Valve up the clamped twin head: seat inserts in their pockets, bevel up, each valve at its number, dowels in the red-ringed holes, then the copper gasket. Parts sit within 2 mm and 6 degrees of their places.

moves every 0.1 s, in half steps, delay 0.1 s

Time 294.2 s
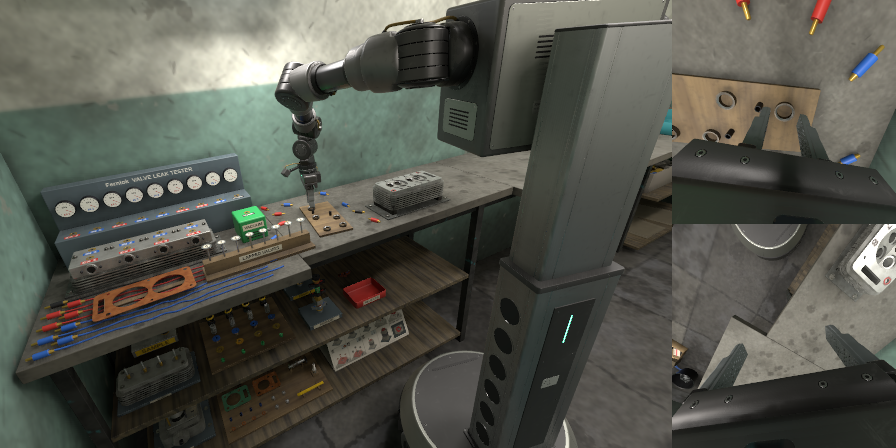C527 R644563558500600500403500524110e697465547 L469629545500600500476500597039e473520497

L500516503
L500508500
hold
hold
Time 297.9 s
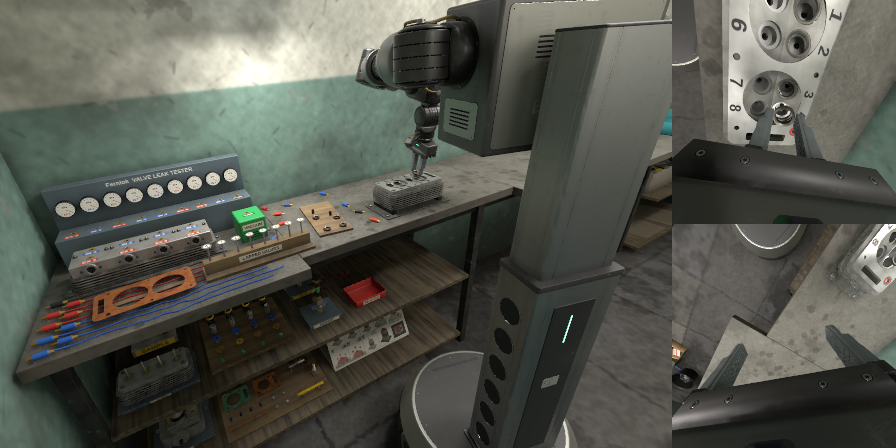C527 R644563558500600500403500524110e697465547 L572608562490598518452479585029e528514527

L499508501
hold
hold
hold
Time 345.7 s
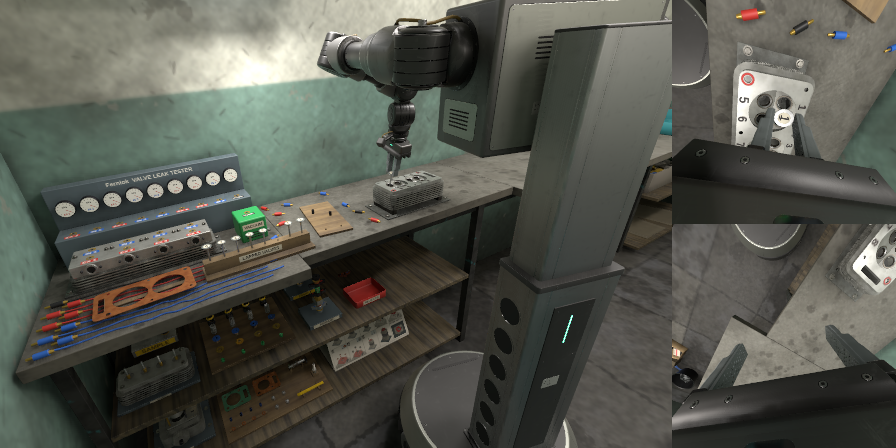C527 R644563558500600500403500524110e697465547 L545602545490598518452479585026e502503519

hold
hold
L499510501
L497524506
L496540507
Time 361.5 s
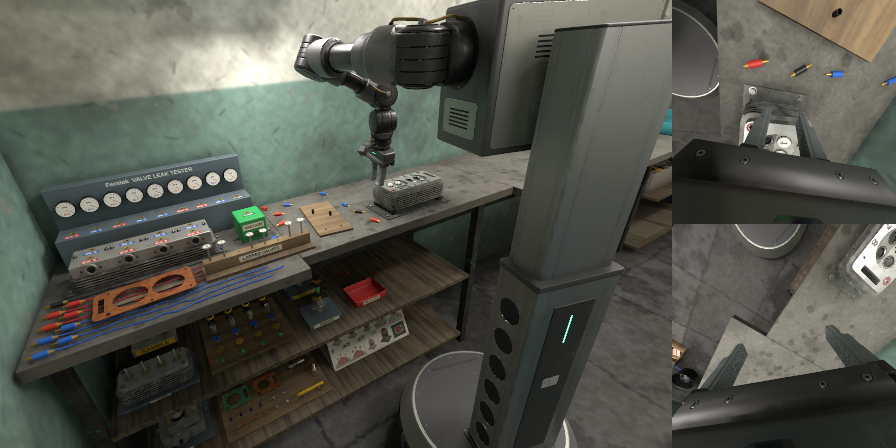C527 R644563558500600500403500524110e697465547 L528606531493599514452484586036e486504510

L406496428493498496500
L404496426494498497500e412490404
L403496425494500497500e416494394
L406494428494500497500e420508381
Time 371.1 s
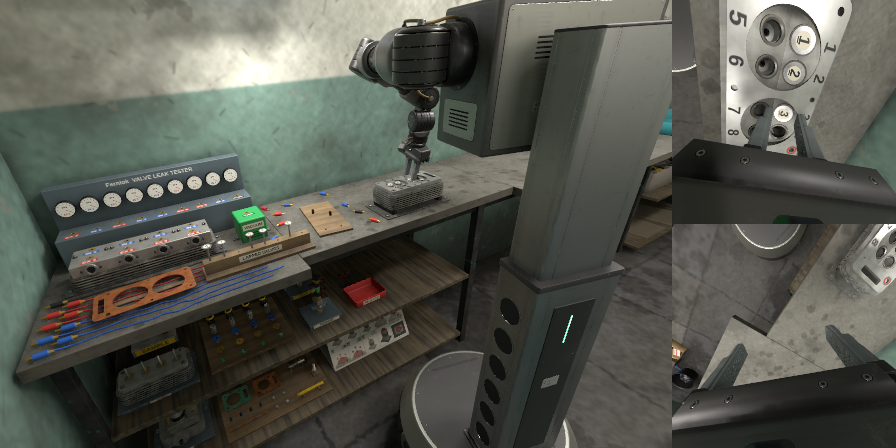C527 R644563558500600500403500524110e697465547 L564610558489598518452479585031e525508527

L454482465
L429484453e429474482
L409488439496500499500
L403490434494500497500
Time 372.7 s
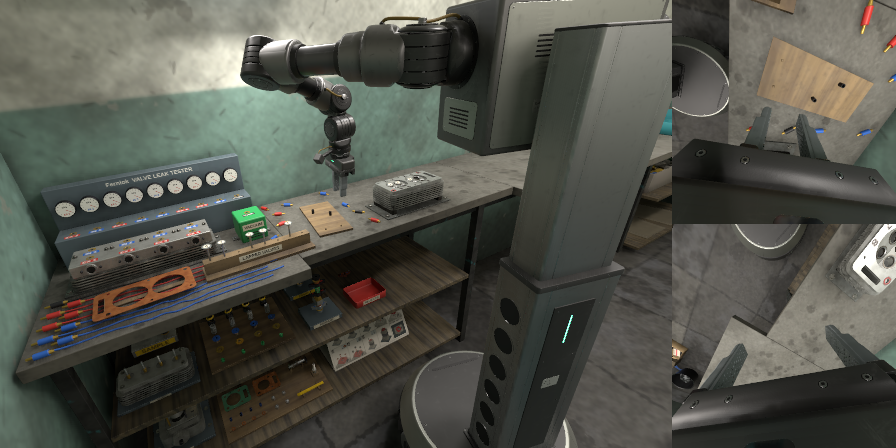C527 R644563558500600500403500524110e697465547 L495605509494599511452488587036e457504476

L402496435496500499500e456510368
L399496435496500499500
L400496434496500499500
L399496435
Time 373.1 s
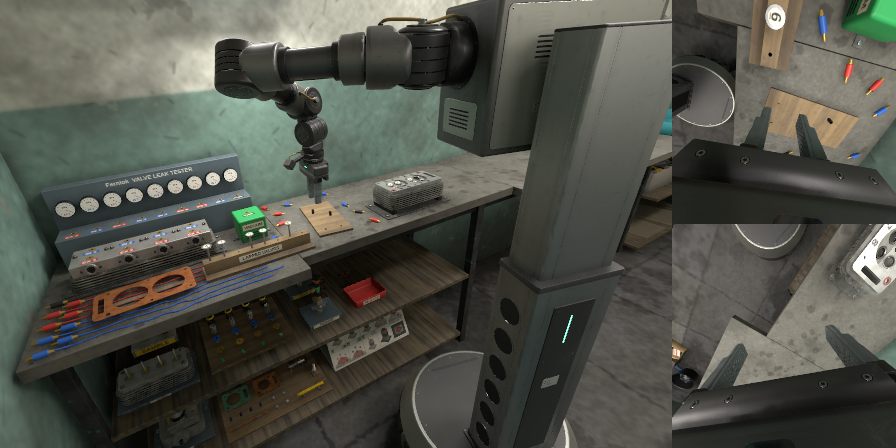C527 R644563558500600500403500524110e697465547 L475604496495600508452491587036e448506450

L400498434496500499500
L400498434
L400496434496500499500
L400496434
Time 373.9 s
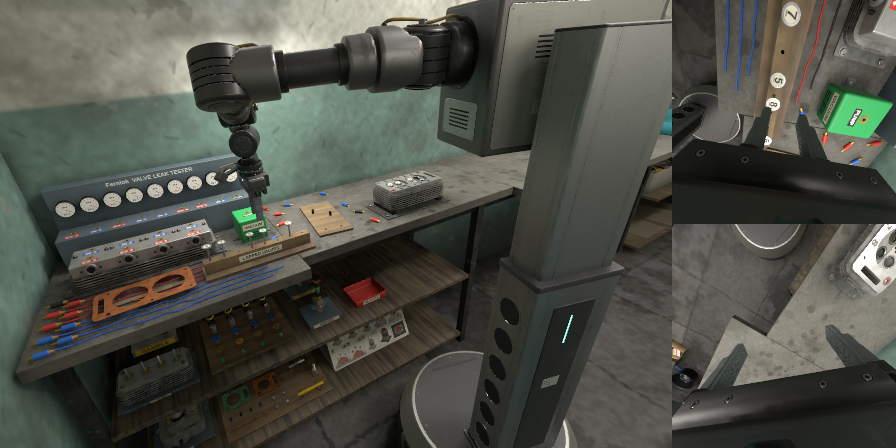C527 R644563558500600500403500524110e697465547 L435603469498600504452496587036e449508414

L400498434496500499500
L400500434494500497500
L406504439
L418510447
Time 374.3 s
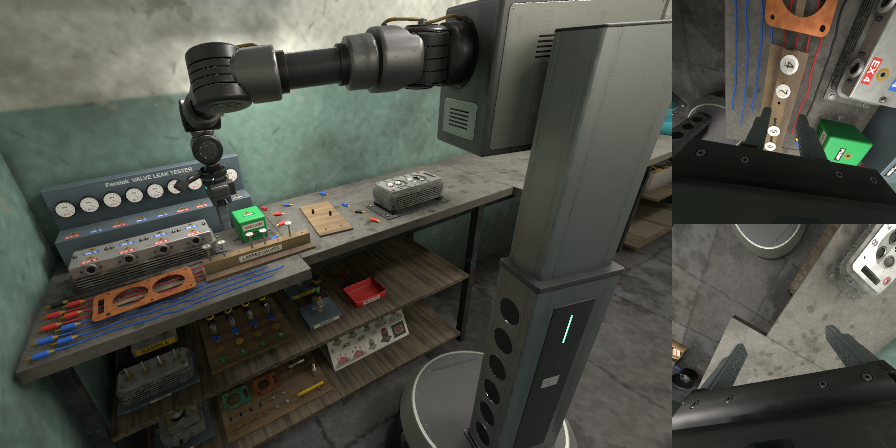C527 R644563558500600500403500524110e697465547 L416603455500600501451500587036e450508411

L442514462
L465516478
L486510492
hold
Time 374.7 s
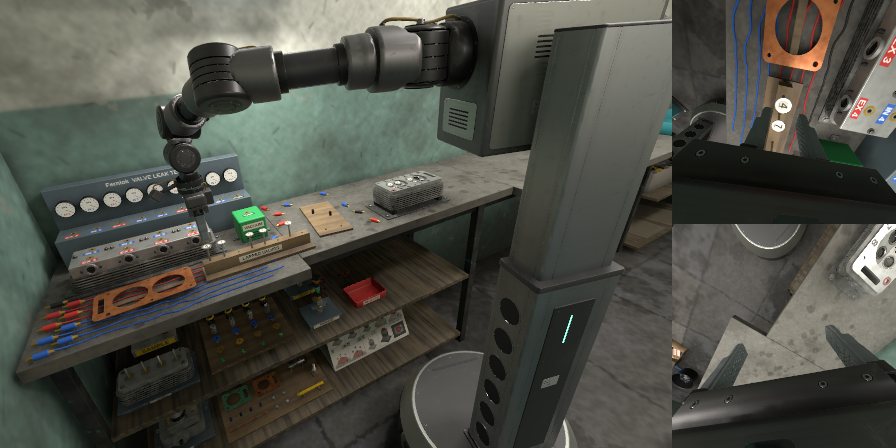C527 R644563558500600500403500524110e697465547 L405605448500600500452500587036e449509415

hold
hold
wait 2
L501500501
hold
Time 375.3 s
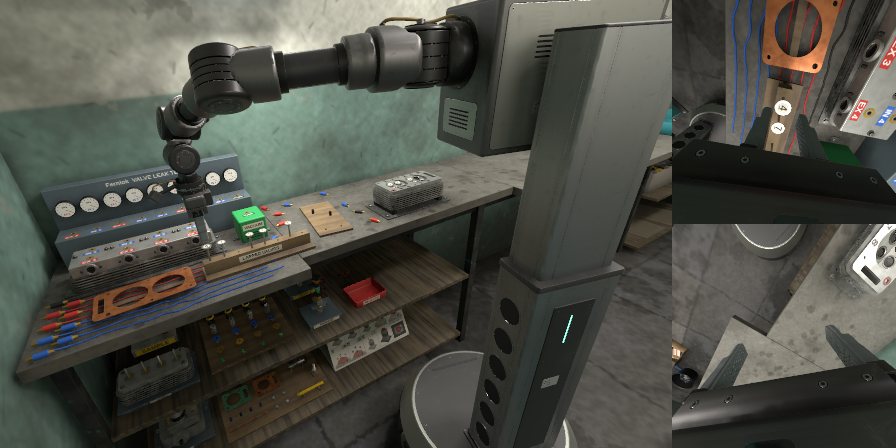C527 R644563558500600500403500524110e697465547 L405606448500600500451500587036e449509415

hold
hold
L500512500
L501524499
L501532499
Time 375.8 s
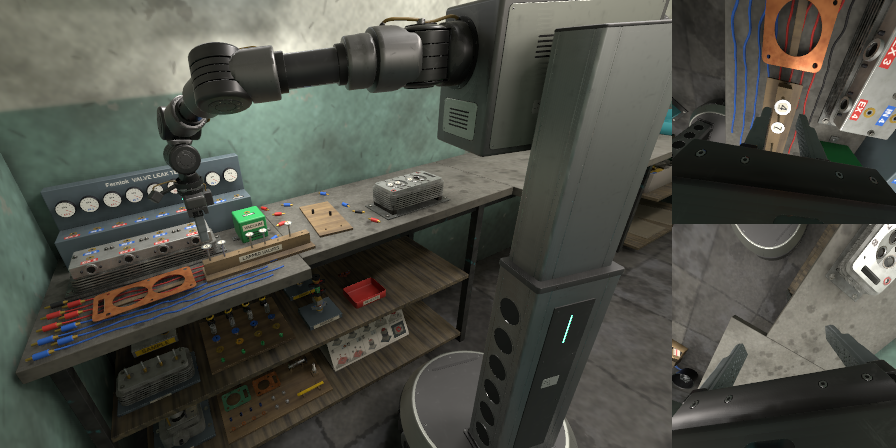C527 R644563558500600500403500524110e697465547 L405606448500600500451500587036e449509415

L500534497
R500500500 L500528497
L501518499
hold
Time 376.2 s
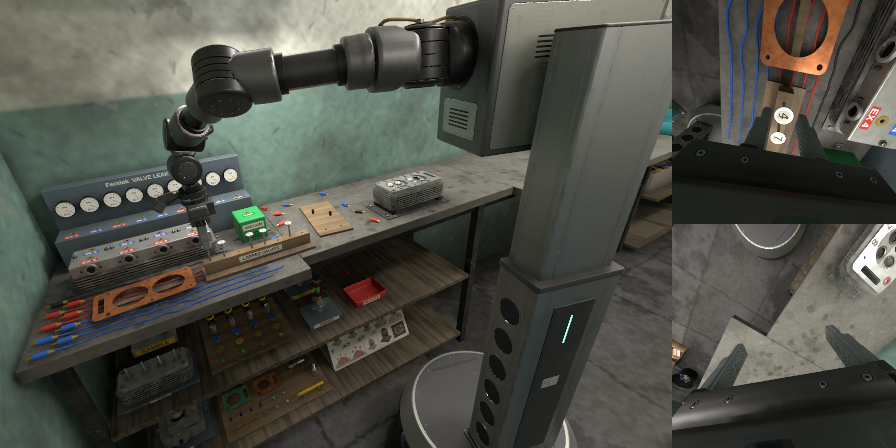C527 R644563558500600500403500524110e697465547 L405613448500600500451500587036e448510418

L500502500
hold
L500500500500498500464
hold
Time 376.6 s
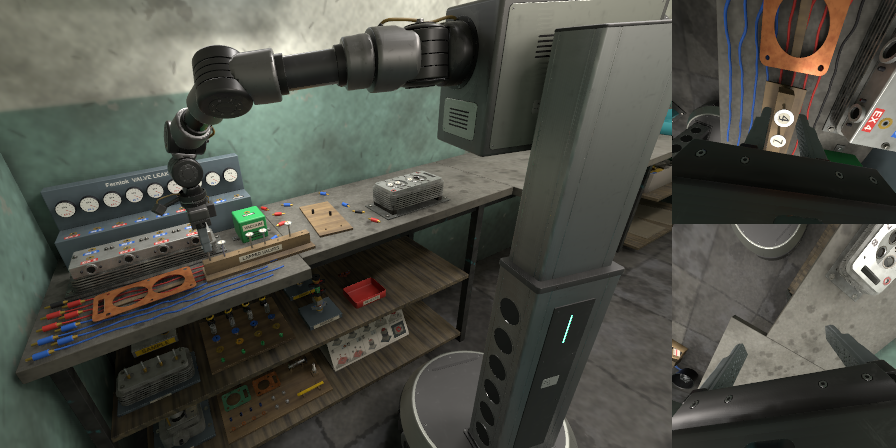C527 R644563558500600500403500524110e697465547 L405614448500600500451500587036e448510419

hold
hold
hold
hold
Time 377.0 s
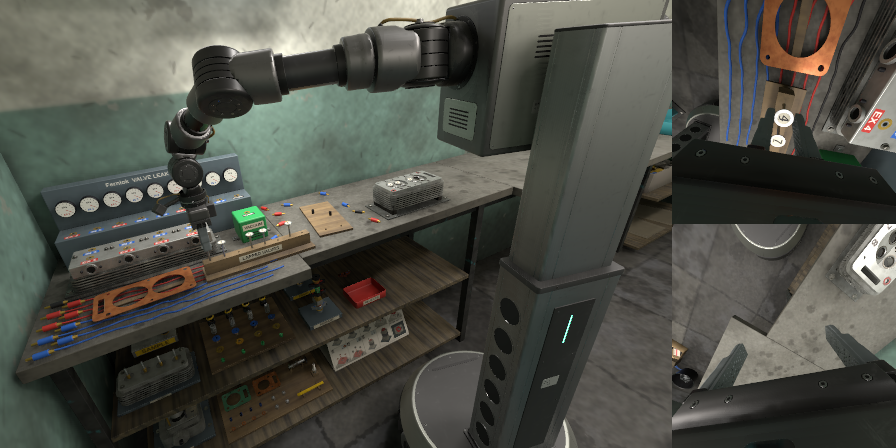C527 R644563558500600500403500524110e697465547 L405614448500600500451500587026e448510419

L500492500
L500478500
L500462500
L501446499
L501444499
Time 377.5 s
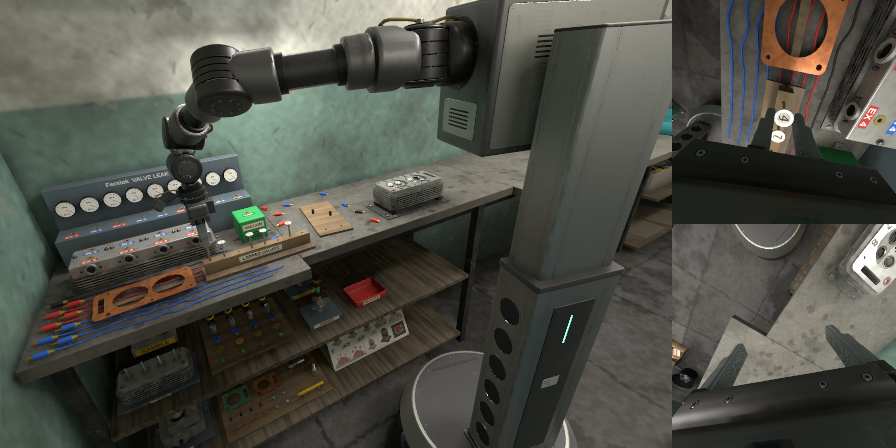C527 R644563558500600500403500524110e697465547 L405610448500600500451500587026e449509417

L503454500
L513462493
L529458481
L541460468501500501500
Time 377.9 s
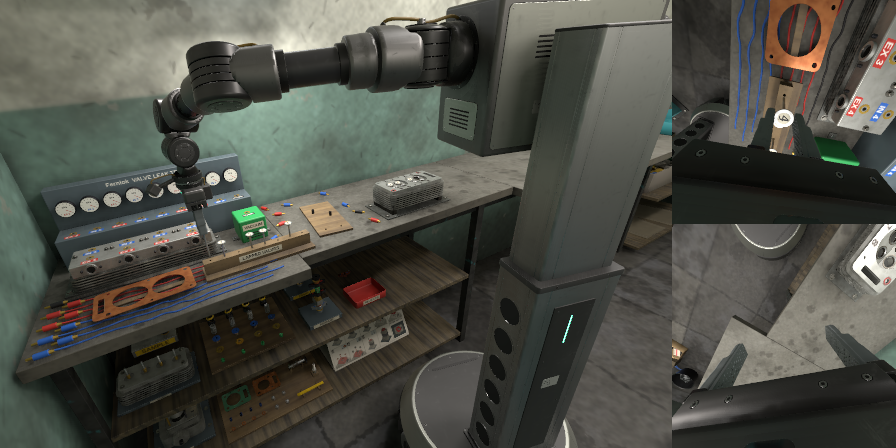C527 R644563558500600500403500524110e697465547 L406600447500600500451500587026e450508412

L547474465
L543488469
L535496481
L541498495e512486470
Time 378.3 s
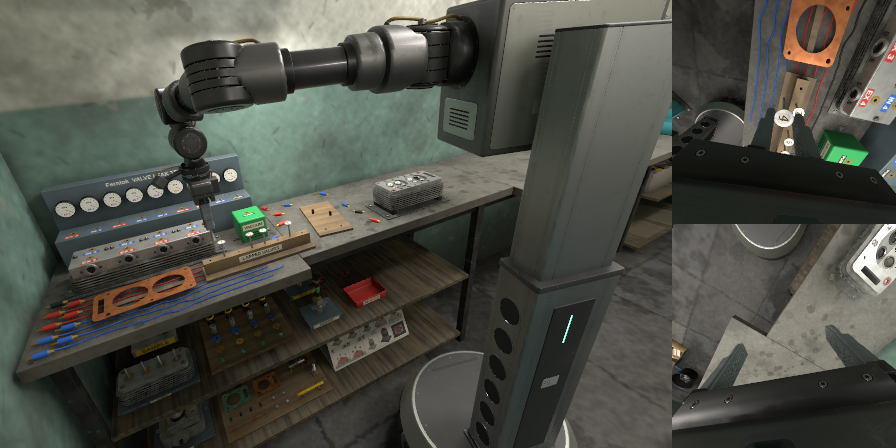C527 R644563558500600500403500524110e697465547 L415595441499600501451499587026e454507399

L565498507500500500500e512472470
Re500498500 L590496521501500501500e511468477
L604494538
L609496553503500500500
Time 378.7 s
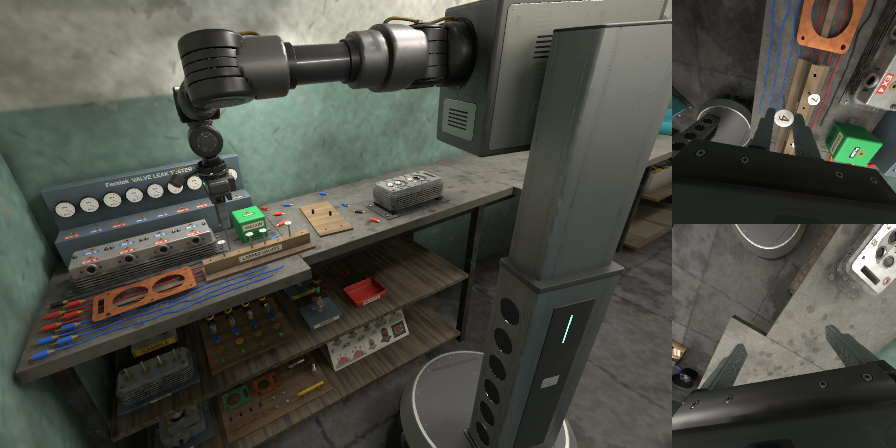C527 R643563558500600500403500524110e697465547 L426594442498600501451498587026e456503393

L605496563506500500500
L601496568
L600496572504502501500
L600496575504502501500
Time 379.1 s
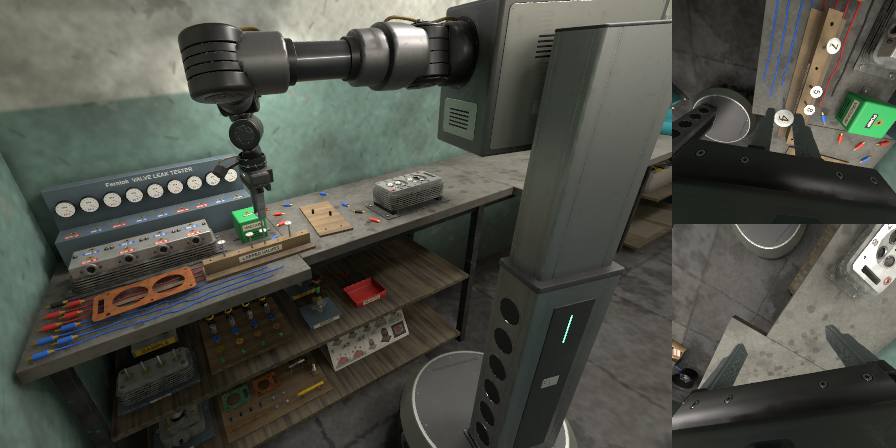C527 R644563558500600500403500524110e697465547 L447593454497600503451496587026e455503396

L600496575504500501500
L598496573504500501500
L597496575
L596496576503500500500
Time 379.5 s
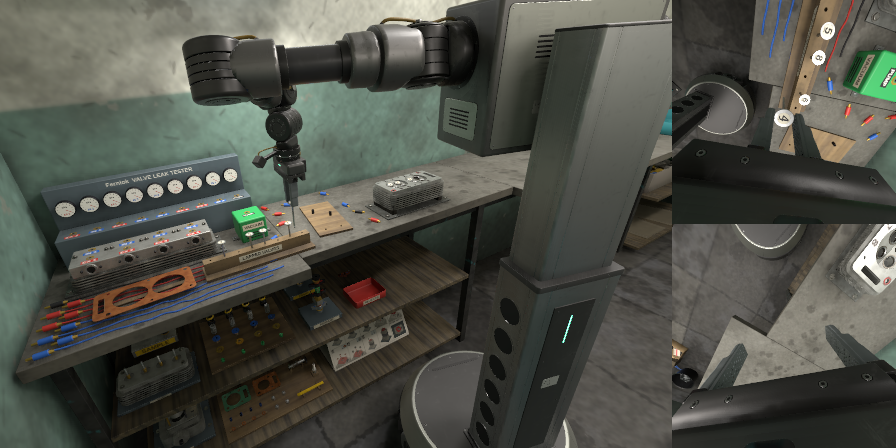C527 R644563558500600500403500524110e697465547 L467593469496600506451492587026e450506411

L594496578503500500500e492514646
L597496578504500501500e502498658
L596494579e515484668
L597496578503500500500e535470673
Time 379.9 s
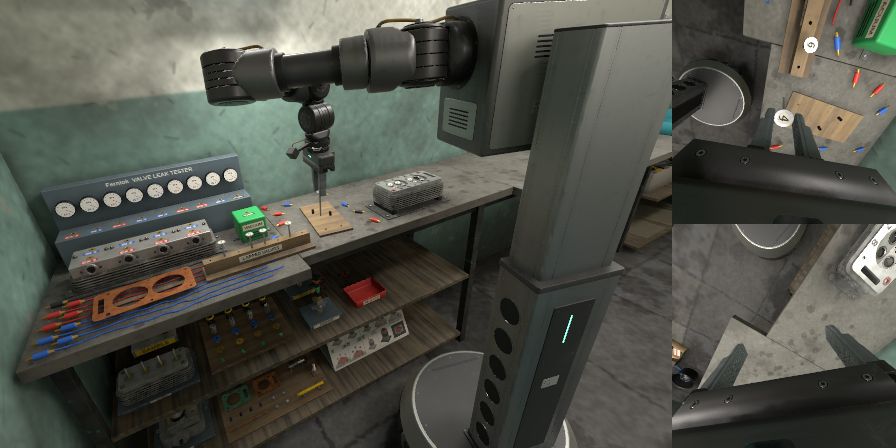C527 R644563558500600500403500524110e697465547 L485592484495599509452490587026e447509439

L597494578503498500500e552454672
L594494575e572446669
L594494575501500501500e587448659
L594496575503500503500e592458642
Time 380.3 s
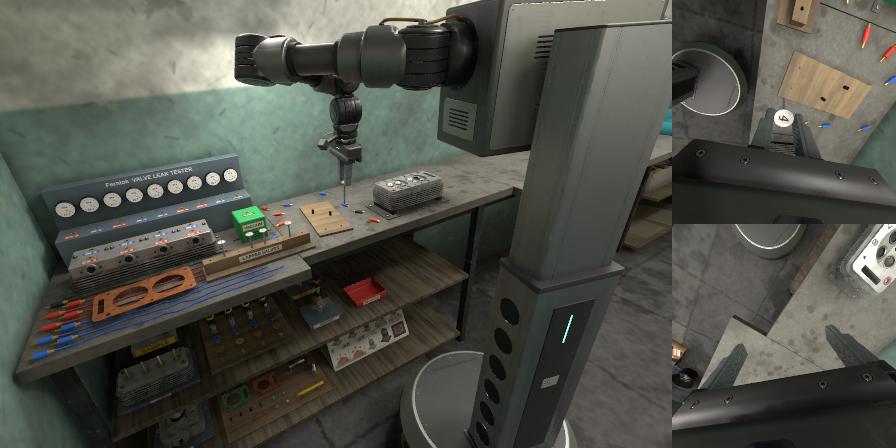C527 R644563558500600500403500524110e697465547 L504591500494599510451488586026e456501474

L598496576504500501500e604462628
L598494576e602468607
L596494576503502500500e602480590
L594494575504500501500e597492578
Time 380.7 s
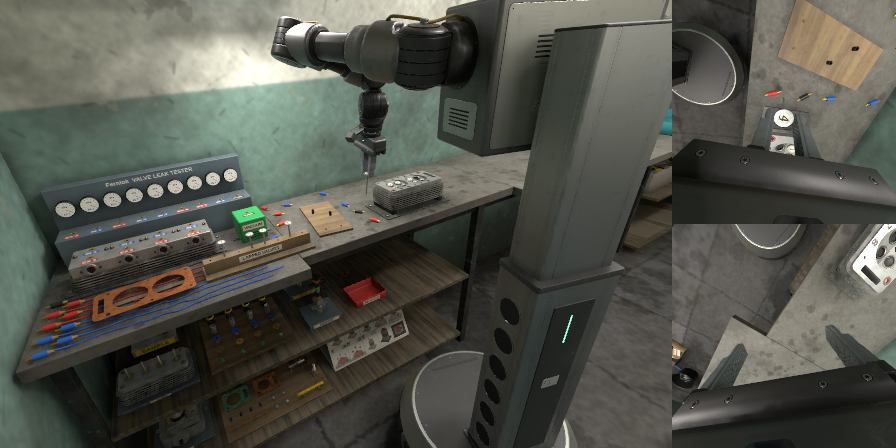C527 R644563558500600500403500524110e697465547 L523590516492599512451486586026e476493501

L594496575504500501500e600496569
L596496576504500501500e599498561
L596496576e599500552
L596496576504500501500e598502545
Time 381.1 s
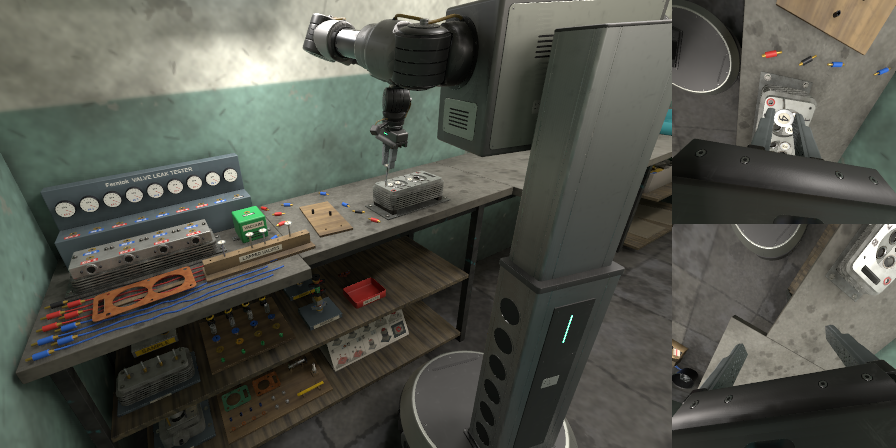C527 R644563558500600500403500524110e697465547 L542590531491599514452484586026e496492515

L596496576504500501500e603502539
L593498574506500503500
L591500575
L580506567
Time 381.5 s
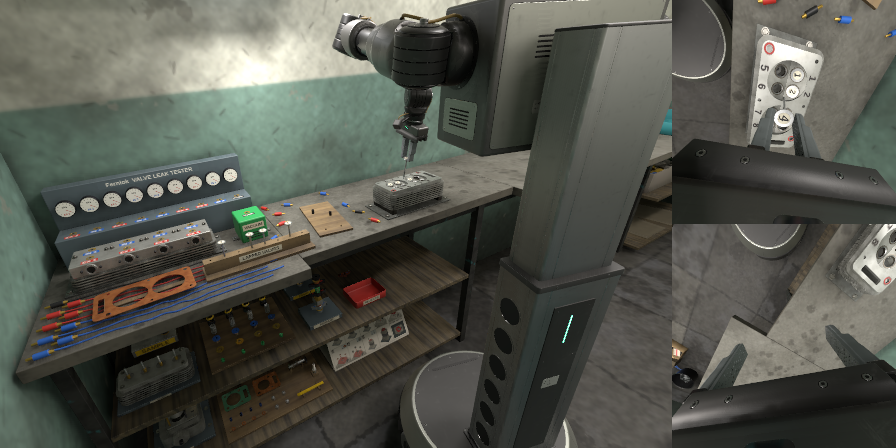C527 R644563558500600500403500524110e697465547 L560589547490598516452481586026e516492524

L560514553503502500500
L535516536
L513516518
L502512504
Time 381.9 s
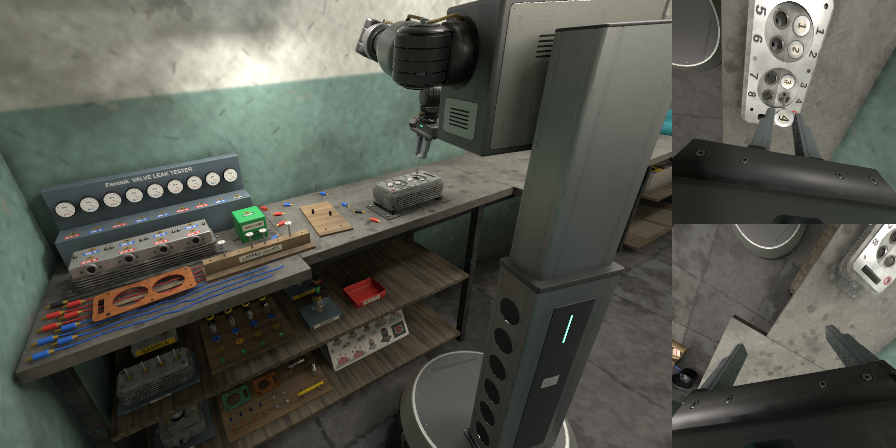C527 R644563558500600500403500524110e697465547 L574591558489598517453480586026e530496527

hold
hold
hold
L499508501
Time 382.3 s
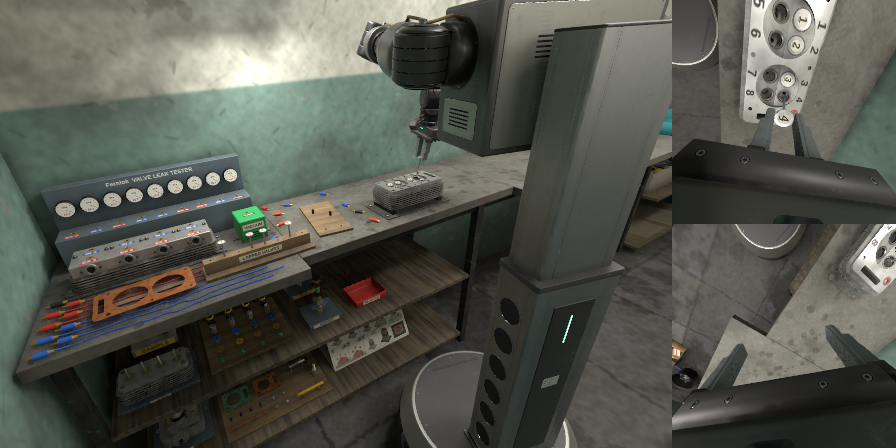C527 R644563558500600500403500524110e697465547 L574593559490598518452479586026e531497527

L496518504500498500500
L495530506
L495536506
L497530503
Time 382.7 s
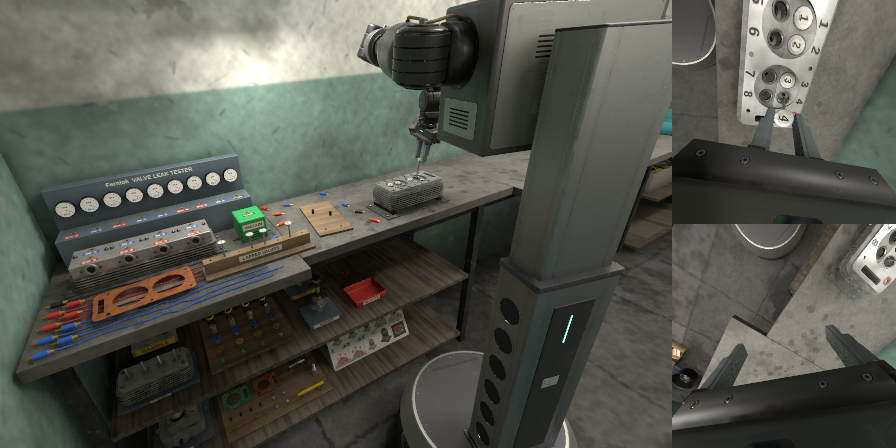C527 R644563558500600500403500524110e697465547 L573596560489598518452479585026e531499528

L499520504
L500514503
L499512501e500502500
hold
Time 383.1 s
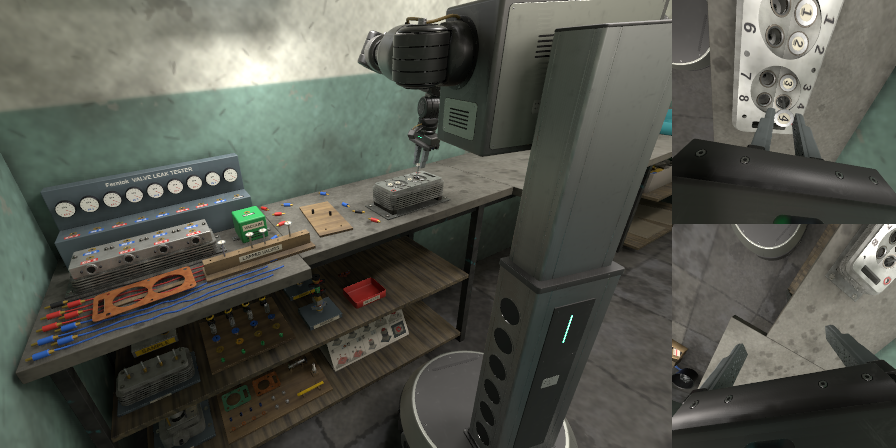C527 R644563558500600500403500524110e697465547 L573601560489598518452479585026e532503528

hold
hold
hold
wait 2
L499514501
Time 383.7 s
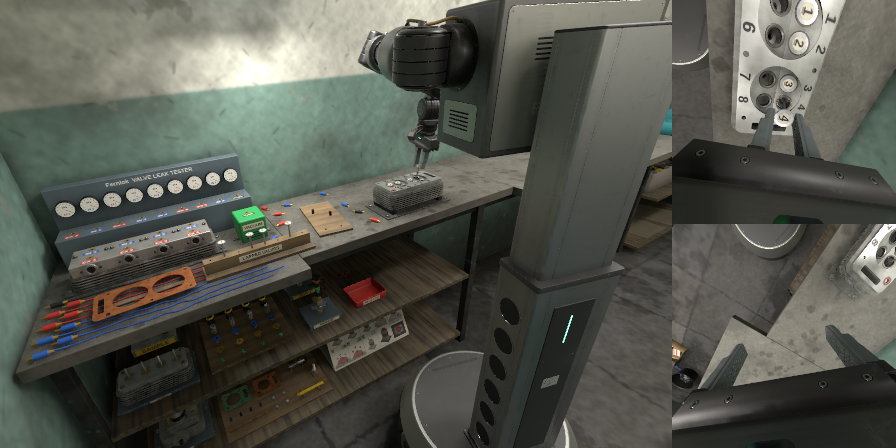C527 R644563558500600500403500524110e697465547 L573602561490598518452479585026e532503528

L497528503
L496542507
L495544509
L496538507
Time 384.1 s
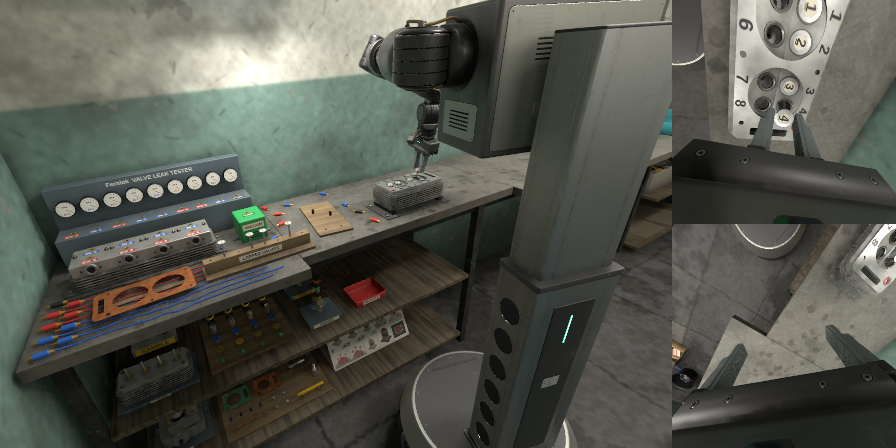C527 R644563558500600500403500524110e697465547 L572607561489598518452479585026e533507528

L499524504501500499510
L499510501501500499505
hold
hold
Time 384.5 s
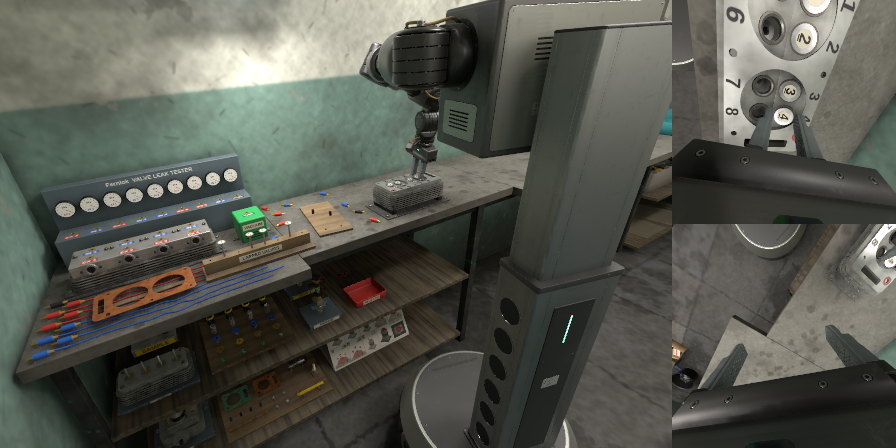C527 R644563558500600500403500524110e697465547 L572612562490598518452479585036e533511528

hold
L500500500
hold
L501492499
L501484496
L491480489
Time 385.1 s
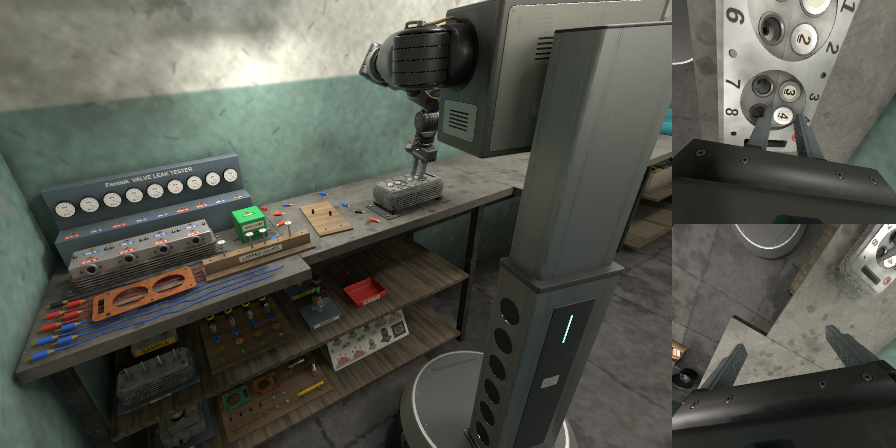C527 R644563558500600500403500524110e697465547 L572612562490598518452479585031e532511528

L477480481
L451482465e450474494
L431484448
L410488438497500500500
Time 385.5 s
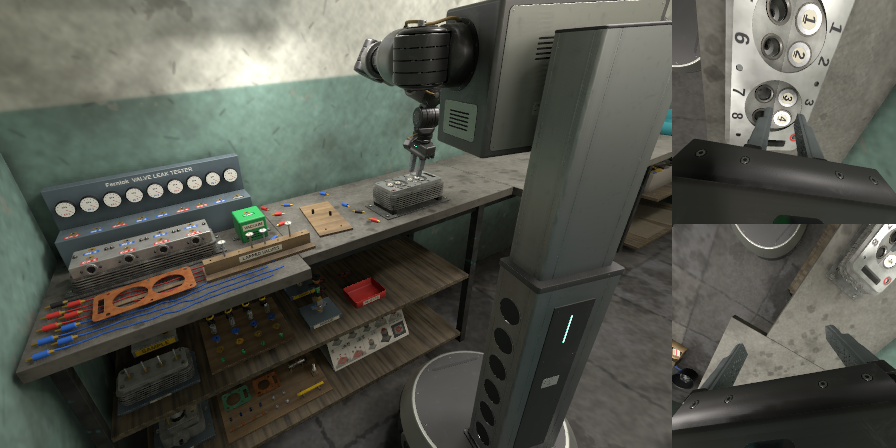C527 R644563558500600500403500524110e697465547 L568608558490598518452479585031e527507527

L402492429494500497500
L399494429493500496500
L399496429494500497500e390490454
L397498431494500497500e395490451
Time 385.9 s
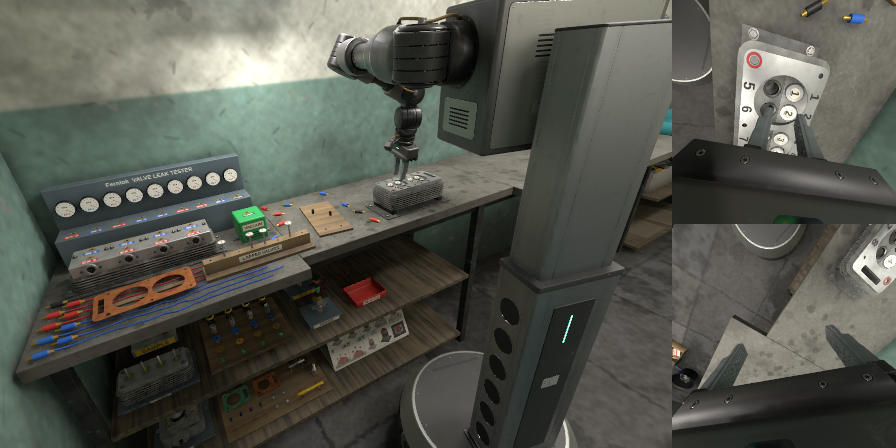C527 R644563558500600500403500524110e697465547 L549606545491598516451482585031e506504521

L399498432496500499500e401490445
L400498431496500499500e400492436
L399498429496500499500e400492425
L399496432494500497500e400494414
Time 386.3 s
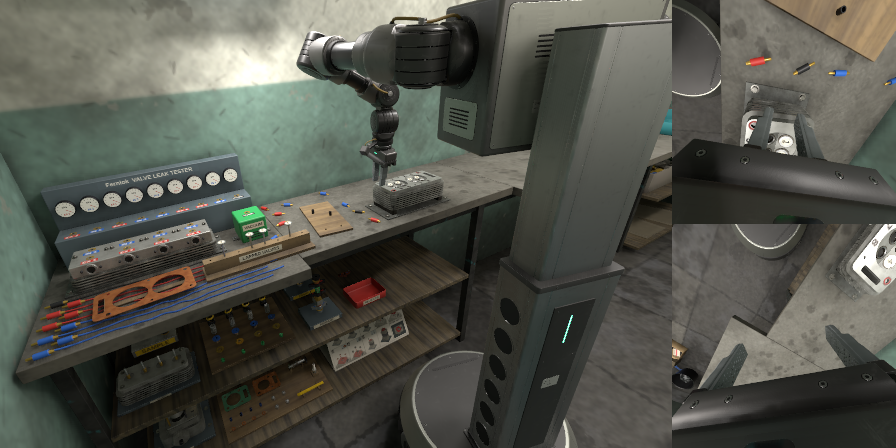C527 R644563558500600500403500524110e697465547 L529606531493599513451485586031e486502510

L399500432e398512398
L400496434496500499500e405514391
L399498429496500499500
L399496429496500499500
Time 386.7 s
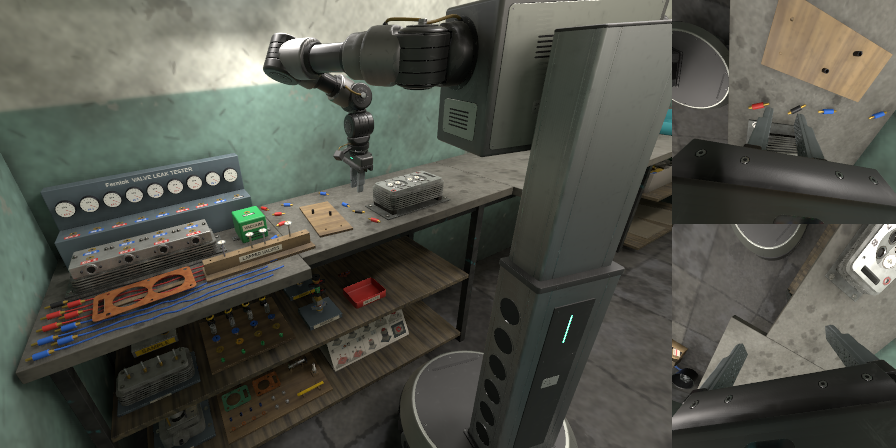C527 R644563558500600500403500524110e697465547 L509605517494599510451488586031e466503490

L400496431496500499500e430512368
L400498431496500499500
L397498431496500499500
L399500432496500499500
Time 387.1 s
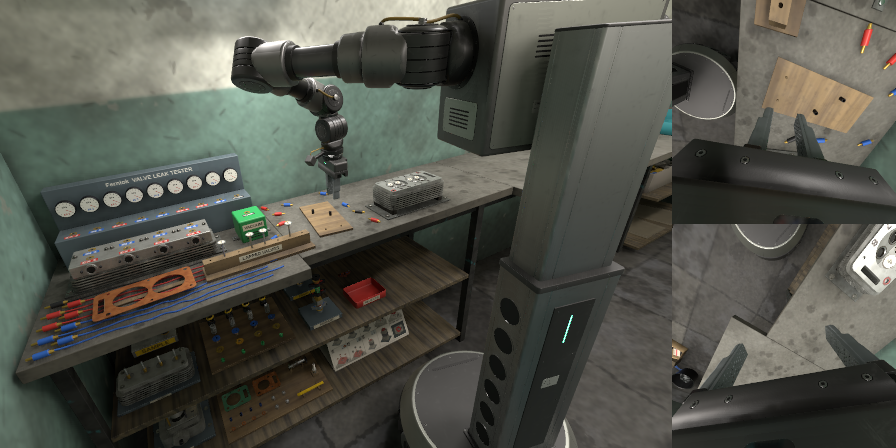C527 R644563558500600500403500524110e697464547 L489604503496600508451491587031e452505464

L399498432496498499500
L402496432496500499500
L399496432
L399496432497500497500
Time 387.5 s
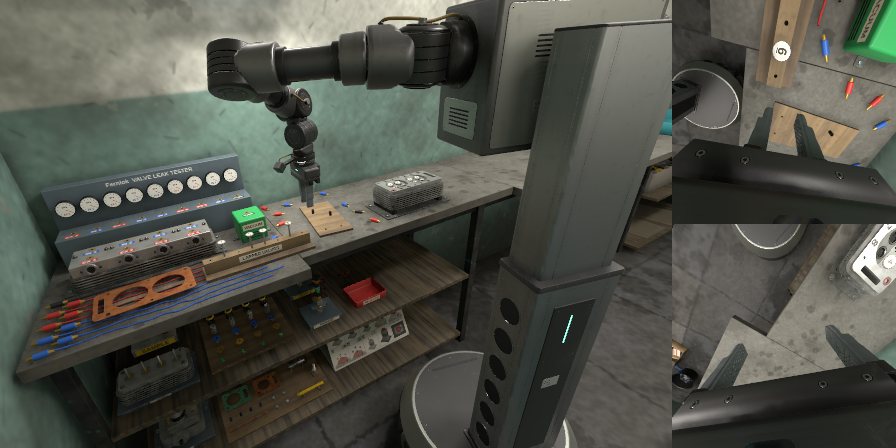C527 R644563558500600500403500524110e697465547 L469604489497600505451495587031e447506438

L400498431496500499500
L400498431494500497500
L400500434494500497500
L405504435
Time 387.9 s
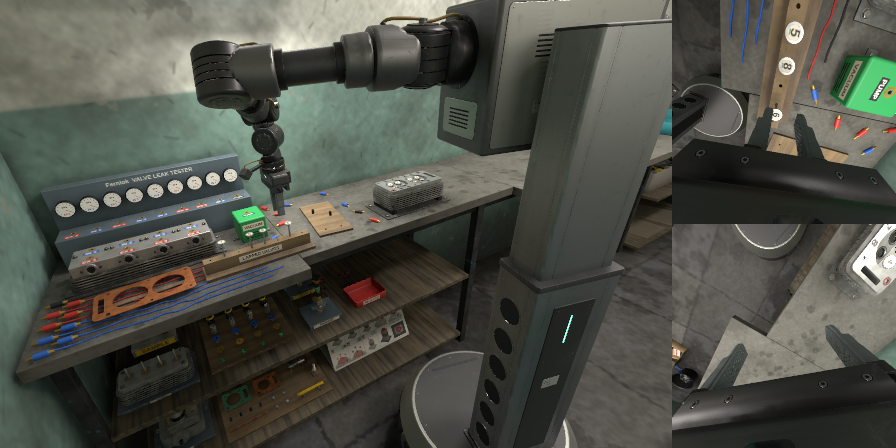C527 R644563558500600500403500524110e697465547 L450604475499600502451498587031e448507419

L416510443
L441516461499500501500
L464516477
L484510491
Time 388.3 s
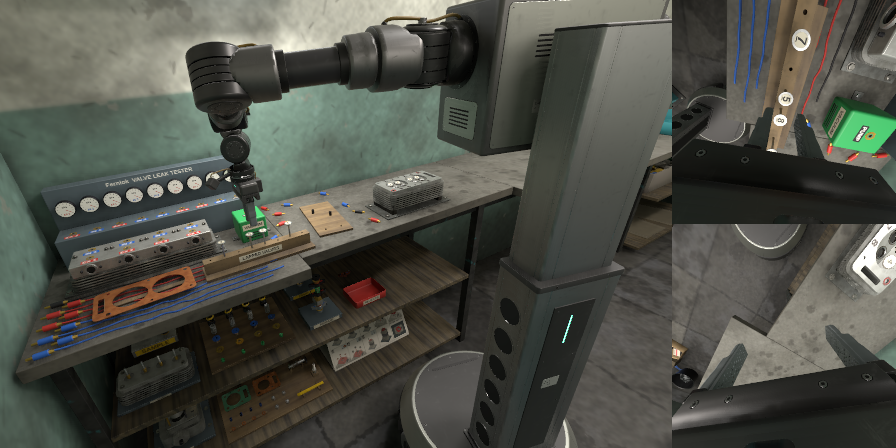C527 R644563558500600500403500524110e697465547 L433605464501600501451500587031e450508412

hold
L501500501
hold
hold
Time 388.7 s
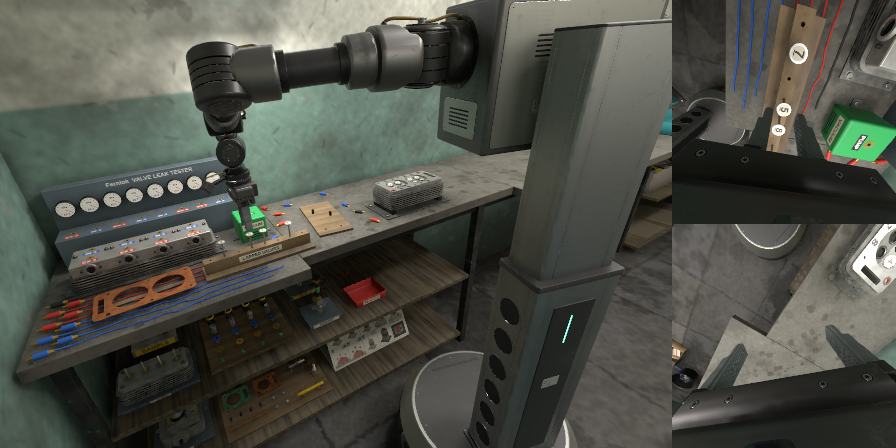C527 R644563558500600500403500524110e697464547 L431607462500600500451500587031e449508412

L500510500
L500520500
L501530501
L501530501
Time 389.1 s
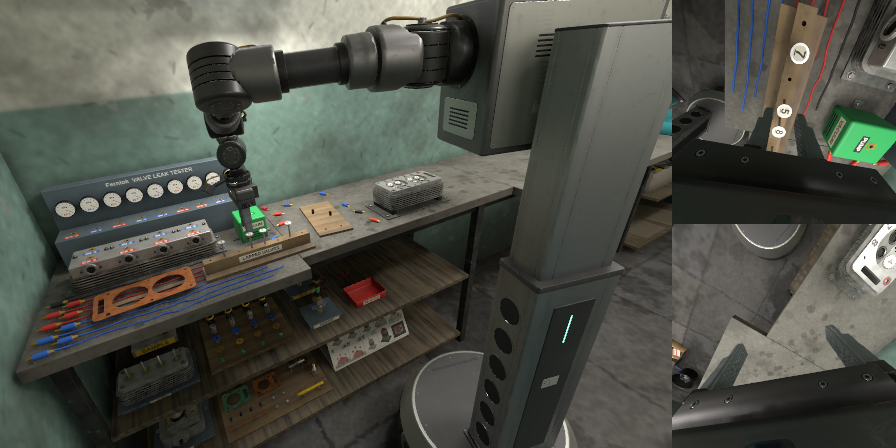C527 R644563558500600500403500524110e697464547 L431609462500600500451500587031e449508413

L501524501
L500516500
hold
hold
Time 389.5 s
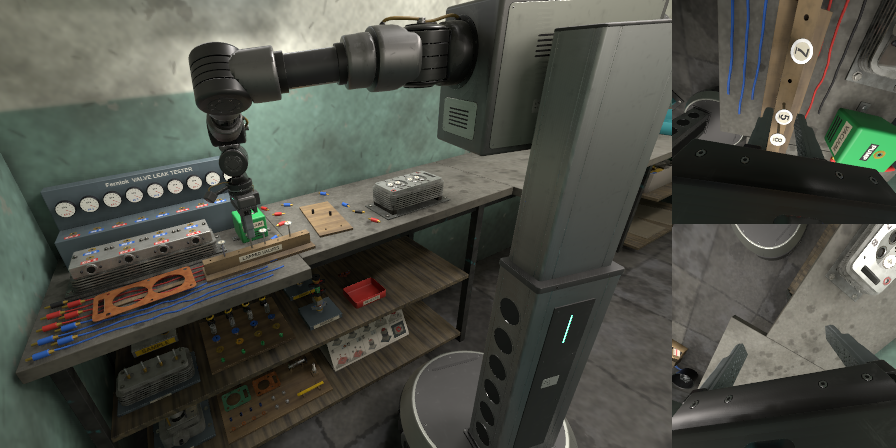C527 R644563558500600500403500524110e697464547 L431614463500600500451500587031e449509416

hold
L500500500500500500469
hold
hold
hold
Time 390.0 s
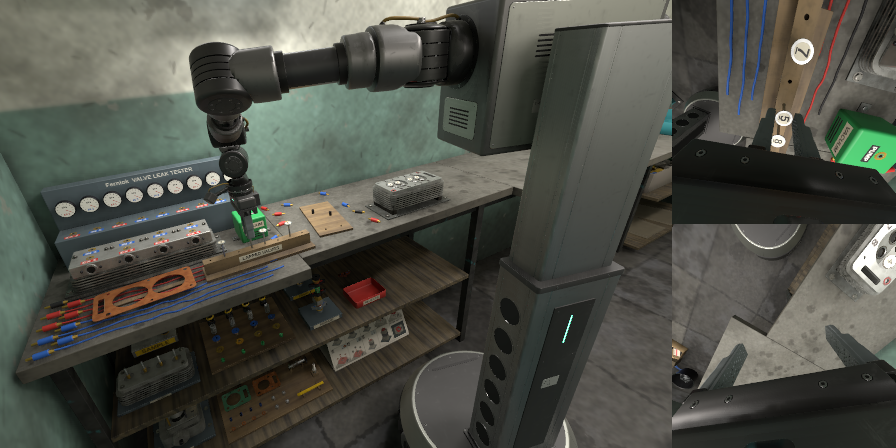C527 R644563558500600500403500524110e697464547 L431614463500600500451500587023e449509416

L501492499
L501480499
L500462500
L500446500
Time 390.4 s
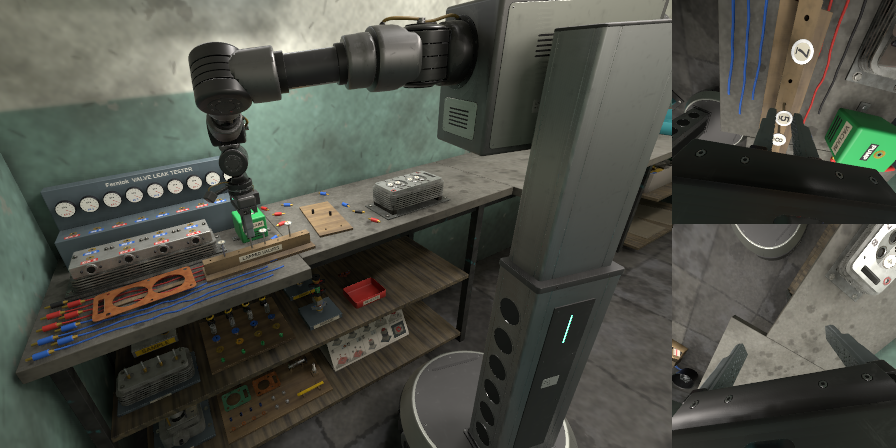C527 R644563558500600500403500524110e697465547 L432612462500600500451500587023e449509415

L503446500
L504458498
L517472491
L539476482497500500500e510508469
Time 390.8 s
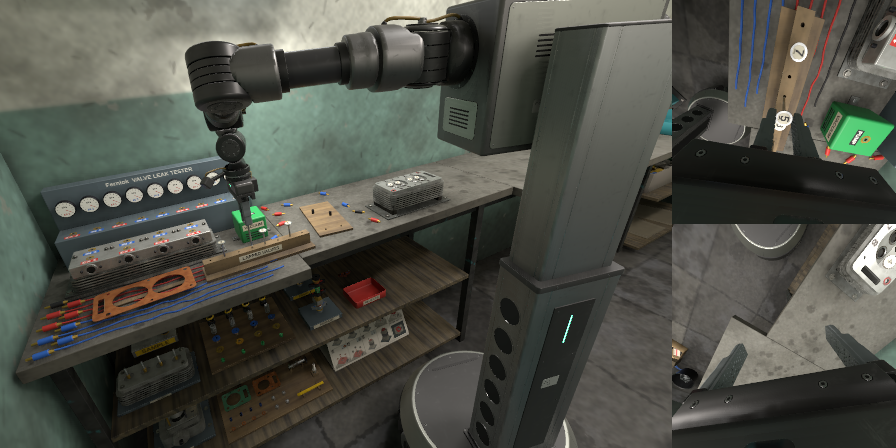C527 R644563558500600500403500524110e697464547 L432603462500600500451500587023e450508410

L552482474
L554488474499500499500
L546496477
L539500485497500497500
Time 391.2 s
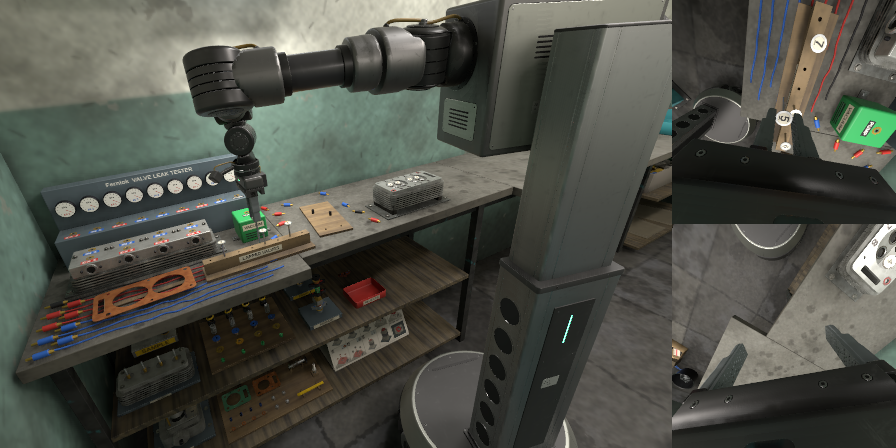C527 R644563558500600500403500524110e697465547 L440599458500600499451501587023e452509404

L545500499
L566496515
L586492534499500499500
L599490549497500497500
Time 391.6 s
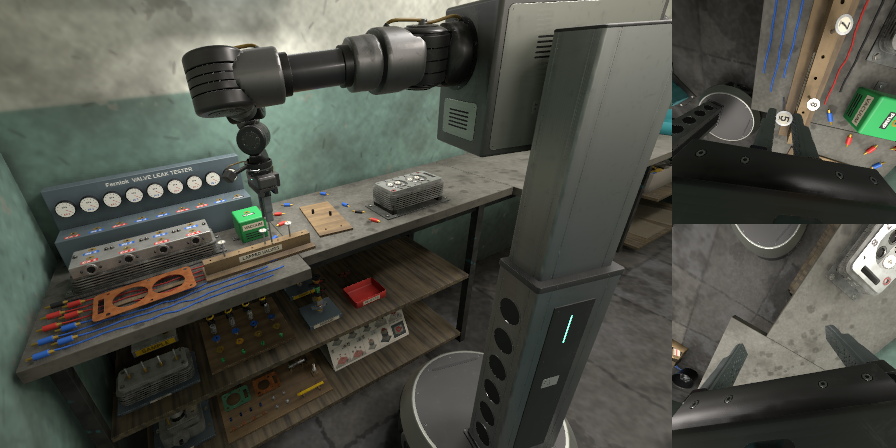C527 R644563558500600500403500524110e697465547 L450599458501600498451502587023e452509403

L601490562496500496500
L598490571496500496500
L594490575493500496500
L591490578493500496500e493484642
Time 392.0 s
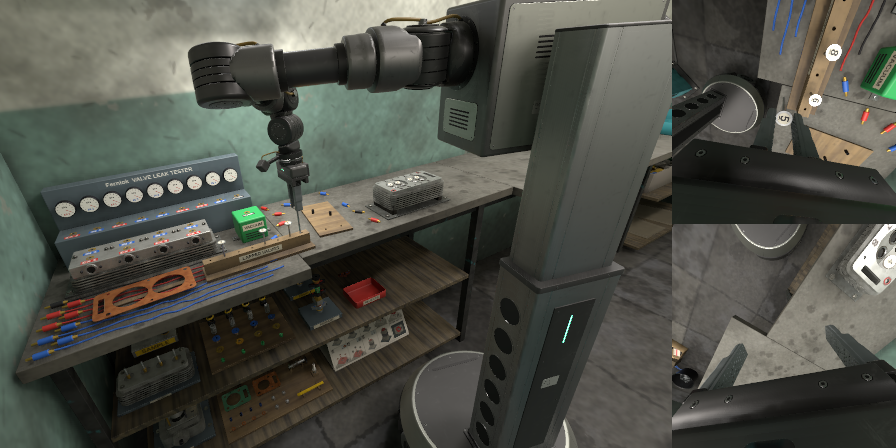C527 R644563558500600500403500524110e697465547 L470597469502600496451505587023e448507420

L590490579496500496500e504482641
L589488581496500496500e517484640
L589490581e528482639
L586490581494500497500e535478638
